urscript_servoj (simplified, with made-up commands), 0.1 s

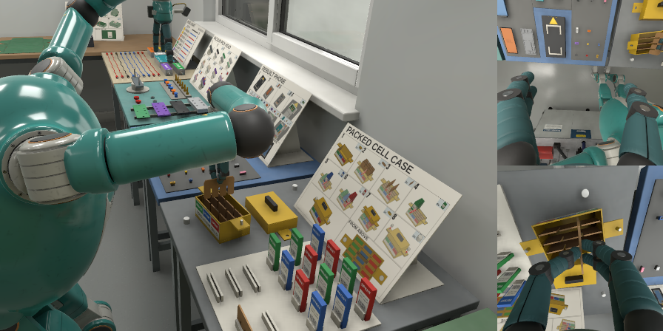R joints 114 39 -82 100 99 -80 -5, 436 22 141, 0 5 -100, 0 100 5, 0, tips 0 -6 146, 12 8 147, -12 8 146. L joints 140 98 -83 104 -58 115 -48, 370 356 405, 0 -1 -100, 0 -100 1, 126, tips 0 75 145, 12 -74 147, -12 -74 147. Torso joints 434. Base. Camera 114 -907 696, 35 81 -46, 92 -38 5
right: servoj([1.9901, 0.6767, -1.4314, 1.7506, 1.7214, -1.3889, -0.0808])
right: rq_move(255)
right: set_thumb([0.000, -0.006, 0.146])
right: set_index([0.012, 0.008, 0.147])
right: set_middle([-0.012, 0.008, 0.146])
left: servoj([2.4510, 1.7175, -1.4441, 1.8207, -1.0185, 2.0130, -0.8314])
left: rq_move(0)
left: set_thumb([0.000, 0.075, 0.145])
left: set_index([0.012, -0.074, 0.147])
left: set_middle([-0.012, -0.074, 0.147])
set_torso([0.434])
set_base([0.000, 0.000, 0.0000])

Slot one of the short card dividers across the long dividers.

right: servoj([1.9801, 0.6580, -1.4195, 1.7317, 1.7170, -1.3924, -0.2036])
right: set_thumb([0.000, 0.009, 0.138])
right: set_index([0.012, -0.006, 0.141])
right: set_middle([-0.012, -0.004, 0.140])
left: servoj([2.4515, 1.7175, -1.4438, 1.8213, -1.0179, 2.0134, -0.8305])
